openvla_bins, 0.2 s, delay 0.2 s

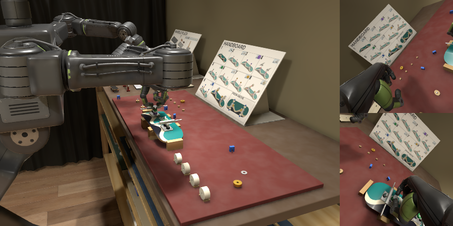R -52 -19 1006, 1 93 36, 93 -13 33, 4, tips 19 33 106, 18 59 108, 6 45 64, -10 43 57, -22 41 52. L -72 -158 1226, 1 93 36, -100 1 0, 16, tips 17 -25 106, 17 -69 108, 6 -43 74, -10 -40 66, -21 -39 60. Base. Camera 425, -1 -93 -36

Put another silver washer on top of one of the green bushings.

128 131 129 128 128 128 0 128 128 128 128 128 128 128 128 128 128 128 128 128 128 128 128 128 128 128 128 128 43 128 128 128 128 128 128 128 128 128 128 128 128 128 128 128 128 128 128
